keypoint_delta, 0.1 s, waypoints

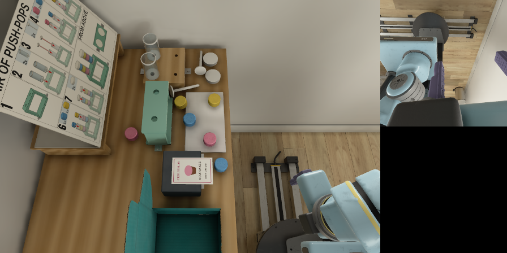R 218 540 37, 0 100 1, -23 0 97, 72. Base. Camera 813, -2 92 40, 100 2 0

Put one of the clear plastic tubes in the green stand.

R468508465502500500497500499
